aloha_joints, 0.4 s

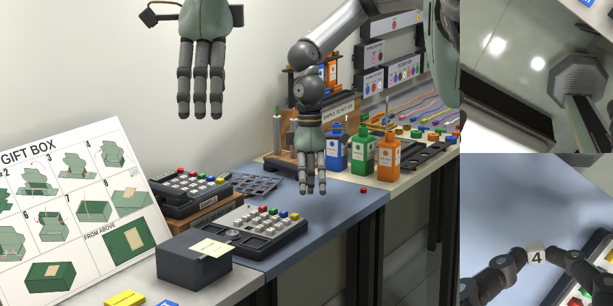R joints 71 64 -102 119 -62 -15 42, 376 -269 77, -1 14 -99, -13 98 14, 15, tips 0 -17 145, 23 95 135, 0 15 147, -23 97 134. L joints -18 138 21 101 -74 43 -145, 479 410 472, 0 0 -100, 0 -100 0, 126, tips 0 76 145, 23 -74 147, 0 -74 147, -23 -74 147. Torso joints 820. Base. Camera 262 1490 743, 16 -94 -31, -99 -16 -3
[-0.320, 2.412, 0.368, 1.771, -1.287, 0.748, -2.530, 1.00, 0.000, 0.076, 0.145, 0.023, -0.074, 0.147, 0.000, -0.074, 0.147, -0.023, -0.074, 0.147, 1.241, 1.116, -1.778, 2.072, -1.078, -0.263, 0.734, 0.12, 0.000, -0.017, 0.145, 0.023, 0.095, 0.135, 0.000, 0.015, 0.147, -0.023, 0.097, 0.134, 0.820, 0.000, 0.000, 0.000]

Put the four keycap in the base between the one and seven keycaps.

[-0.317, 2.408, 0.368, 1.776, -1.287, 0.745, -2.527, 1.00, 0.000, 0.076, 0.145, 0.023, -0.074, 0.147, 0.000, -0.074, 0.147, -0.023, -0.074, 0.147, 1.355, 0.859, -1.821, 1.928, -1.198, -0.140, 0.186, 0.00, 0.000, -0.014, 0.144, 0.023, 0.094, 0.136, 0.000, 0.011, 0.146, -0.023, 0.092, 0.137, 0.822, 0.000, 0.000, 0.000]
